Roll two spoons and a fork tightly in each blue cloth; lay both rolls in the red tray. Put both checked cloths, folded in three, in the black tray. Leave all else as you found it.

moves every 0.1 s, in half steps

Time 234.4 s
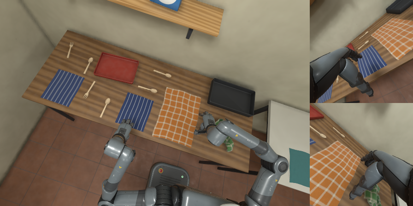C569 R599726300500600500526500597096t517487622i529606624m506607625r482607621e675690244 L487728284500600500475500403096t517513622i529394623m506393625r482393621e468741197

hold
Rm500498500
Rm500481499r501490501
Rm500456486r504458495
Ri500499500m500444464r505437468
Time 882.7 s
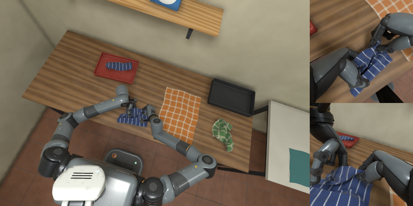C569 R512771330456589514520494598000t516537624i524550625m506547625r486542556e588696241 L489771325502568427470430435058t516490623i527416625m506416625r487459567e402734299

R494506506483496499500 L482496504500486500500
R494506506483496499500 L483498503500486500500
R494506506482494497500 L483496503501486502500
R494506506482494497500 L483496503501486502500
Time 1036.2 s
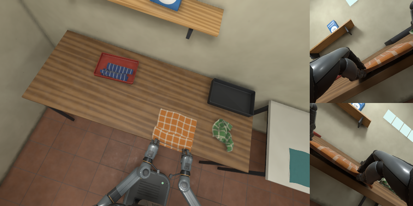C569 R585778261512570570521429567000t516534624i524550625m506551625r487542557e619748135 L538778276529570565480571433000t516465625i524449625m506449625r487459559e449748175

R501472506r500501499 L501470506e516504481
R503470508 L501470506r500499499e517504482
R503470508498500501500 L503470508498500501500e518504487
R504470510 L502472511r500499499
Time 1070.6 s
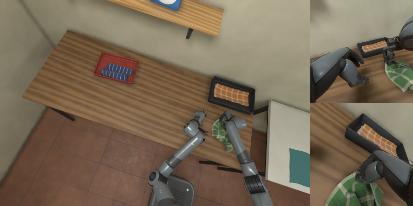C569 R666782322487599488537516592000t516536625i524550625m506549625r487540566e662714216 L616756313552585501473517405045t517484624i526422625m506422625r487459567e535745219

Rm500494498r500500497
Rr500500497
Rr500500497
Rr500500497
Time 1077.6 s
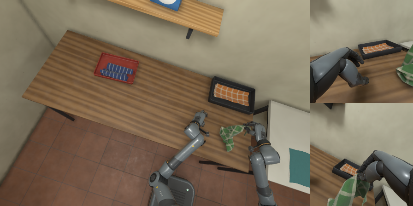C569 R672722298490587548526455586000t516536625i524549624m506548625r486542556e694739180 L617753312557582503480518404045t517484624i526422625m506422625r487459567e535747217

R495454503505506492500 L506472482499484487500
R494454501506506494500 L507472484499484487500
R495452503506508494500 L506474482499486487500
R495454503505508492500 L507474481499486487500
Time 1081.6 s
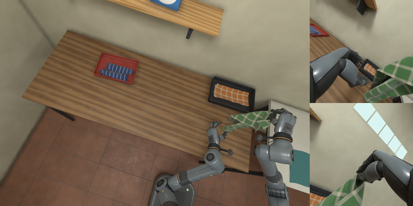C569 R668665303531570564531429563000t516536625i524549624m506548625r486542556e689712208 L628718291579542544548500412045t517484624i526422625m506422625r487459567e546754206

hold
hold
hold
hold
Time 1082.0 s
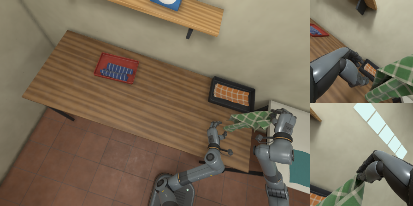C569 R668665303531570564531429563000t516536625i524549624m506548625r486542556e689712208 L628718291579542544548500412045t517484624i526422625m506422625r487459567e546754206

hold
hold
hold
hold
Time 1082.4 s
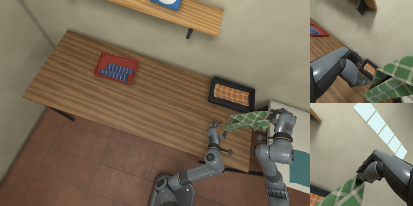C569 R668665303531570564531429563000t516536625i524549624m506548625r486542556e689712208 L628718291579542544548500412045t517484624i526422625m506422625r487459567e546754206

hold
hold
hold
hold
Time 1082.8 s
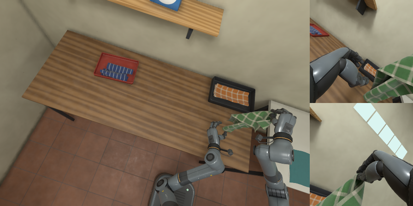C569 R668665303531570564531429563000t516536625i524549624m506548625r486542556e689712208 L628718291579542544548500412045t517484624i526422625m506422625r487459567e546754206

hold
hold
hold
hold
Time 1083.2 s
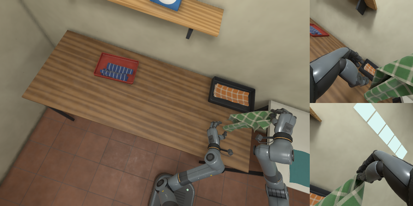C569 R668665303531570564531429563000t516536625i524549624m506548625r486542556e689712208 L628718291579542544548500412045t517484624i526422625m506422625r487459567e546754206

hold
hold
hold
hold
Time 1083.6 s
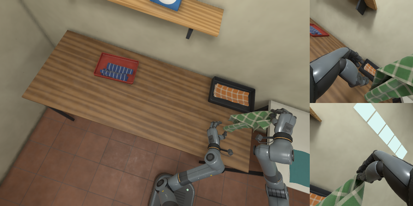C569 R668665303531570564531429563000t516536625i524549624m506548625r486542556e689712208 L628718291579542544548500412045t517484624i526422625m506422625r487459567e546754206

hold
hold
hold
hold
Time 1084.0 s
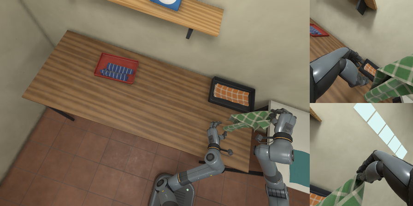C569 R668665303531570564531429563000t516536625i524549624m506548625r486542556e689712208 L628718291579542544548500412045t517484624i526422625m506422625r487459567e546754206

hold
hold
hold
hold
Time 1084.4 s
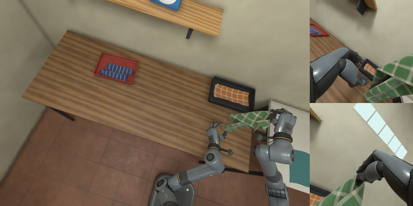C569 R668665303531570564531429563000t516536625i524549624m506548625r486542556e689712208 L628718291579542544548500412045t517484624i526422625m506422625r487459567e546754206

hold
hold
hold
hold
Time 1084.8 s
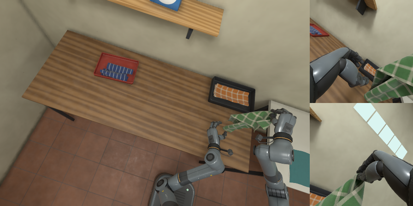C569 R668665303531570564531429563000t516536625i524549624m506548625r486542556e689712208 L628718291579542544548500412045t517484624i526422625m506422625r487459567e546754206

hold
hold
hold
hold
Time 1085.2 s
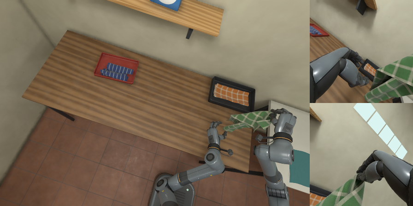C569 R668665303531570564531429563000t516536625i524549624m506548625r486542556e689712208 L628718291579542544548500412045t517484624i526422625m506422625r487459567e546754206

hold
hold
hold
hold
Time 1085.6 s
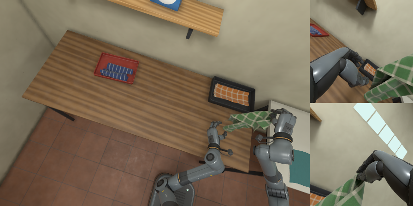C569 R668665303531570564531429563000t516536625i524549624m506548625r486542556e689712208 L628718291579542544548500412045t517484624i526422625m506422625r487459567e546754206

hold
hold
hold
hold
hold
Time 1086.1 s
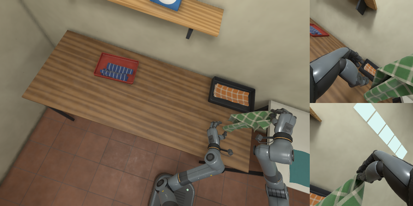C569 R668665303531570564531429563000t516536625i524549624m506548625r486542556e689712208 L628718291579542544548500412045t517484624i526422625m506422625r487459567e546754206

R495500503498502501500 L500496500501496497500
R488500507 L500492500504494495500
R480498513497504502500 L500490500507492493500
R475498516497504502500 L501488502508490490500
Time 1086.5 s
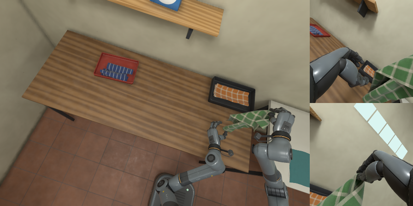C569 R666665305531571563532430564000t516536625i524549624m506548625r486542556e687710210 L628717292579539548552501414045t517484624i526422625m506422625r487459567e547755205

R473498517497504502500 L501486502507490489500e502500496
R473500517497506502500 L502486499510490489500e495498503
R473500517497506502500 L503486501510490489500e494498506
R474500519497504502500 L501488502510490489500e499498506
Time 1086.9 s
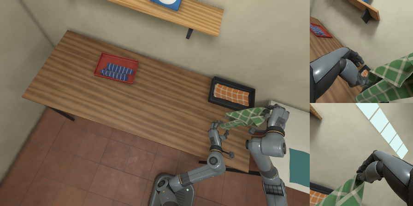C569 R660665309533574559536432564000t516536625i524549624m506548625r486542556e682706214 L628713292577529556558502419045t517484624i526422625m506422625r487459567e547754205

R476498518497504502500 L501486502510490489500e506500501
R475500516497504502500 L501486502508488490500e511502498
R475498516497504502500 L503486501507488489500e510500501
R473498517497504502500 L503486501510490489500e503498505
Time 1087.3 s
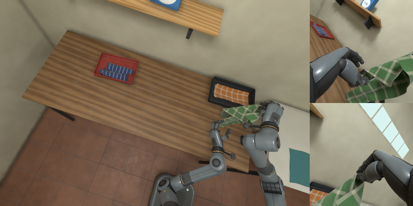C569 R655665312533576556539435565000t516536625i524549624m506548625r486542556e676702217 L629710293574519564565502424045t517484624i526422625m506422625r487459567e549754205

R474500519497504502500 L503488501510490489500e499496510
R474500519497504502500 L501486502510490489500e500496512
R473498517497506502500e481468512 L501486502508490490500e505496508
R473498517495506503500e487460510 L503486501508490490500e512498504
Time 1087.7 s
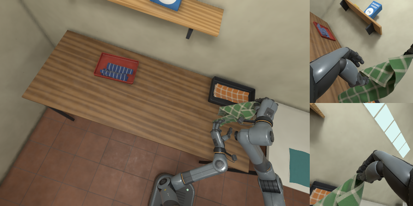C569 R650665316534578553542437565000t516536625i524549624m506548625r486542556e671697220 L629707293571510570570502429045t517484624i526422625m506422625r487459567e549754207

R476498515497504502500e489460509 L503488501510490489500e510498508
R476500515497504502500e488464507 L503488501510490489500e506494513
R479498515497504502500e483470506 L503488501508490490500e503492520
R480498513497502502500 L500488500506492491500e502492518
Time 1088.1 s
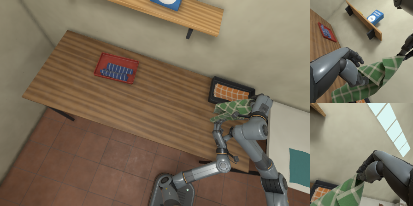C569 R645665320535580549546440565000t516536625i524549624m506548625r486542556e668689222 L629704294565498576576501435045t517484624i526422625m506422625r487459567e551753210

R485500509498502501500 L500492500504494495500e502494511
R490498506 L502496499502496496500e503496505
L502498499e503500501
hold
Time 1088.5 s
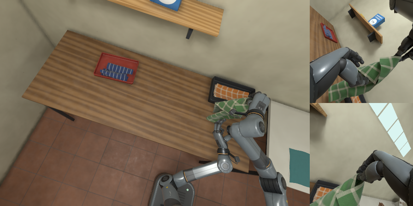C569 R642665321535580548547440565000t516536625i524549624m506548625r486542556e665687222 L629702294562495578578500437045t517484624i526422625m506422625r487459567e551752211

hold
hold
hold
hold
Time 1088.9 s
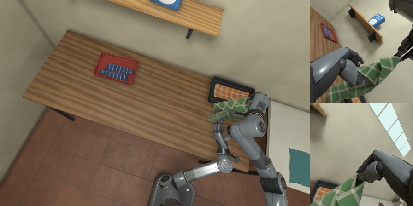C569 R642665321535580548547440565000t516536625i524549624m506548625r486542556e665687222 L629702294562495578578500437045t517484624i526422625m506422625r487459567e551752211

hold
hold
hold
R500500500498500501500
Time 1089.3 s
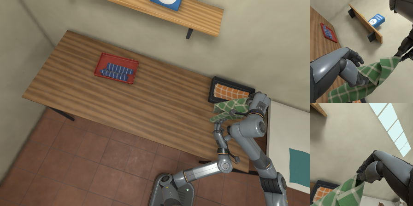C569 R642665321535580548547440565000t516536625i524549624m506548625r486542556e665687222 L629702294563495578578500437045t517484624i526422625m506422625r487459567e551752211

hold
hold
hold
hold
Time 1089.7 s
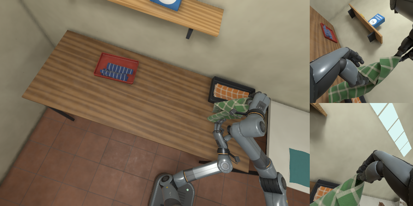C569 R642665321534581548547441566000t516536625i524549624m506548625r486542556e665687222 L629702294562495578578500437045t517484624i526422625m506422625r487459567e551752211

hold
hold
hold
hold
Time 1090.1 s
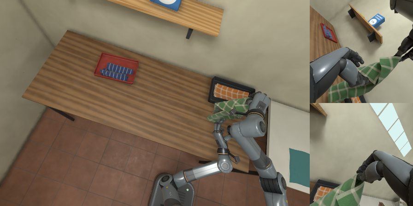C569 R642665321534581548547441566000t516536625i524549624m506548625r486542556e665687222 L629702294562495578578500437045t517484624i526422625m506422625r487459567e551752211

hold
hold
hold
hold
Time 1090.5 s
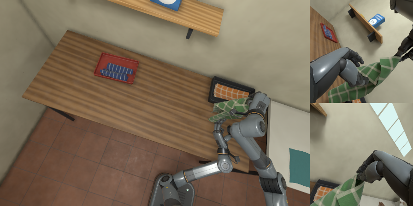C569 R642665321534581548547441566000t516536625i524549624m506548625r486542556e664687222 L629702294562495578578500437045t517484624i526422625m506422625r487459567e551752211

hold
hold
hold
hold
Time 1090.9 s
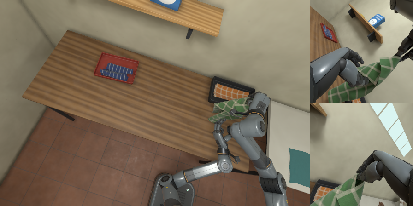C569 R642665321534581548547441566000t516536625i524549624m506548625r486542556e664687222 L629702294563495578578500437045t517484624i526422625m506422625r487459567e551752211

hold
hold
hold
hold
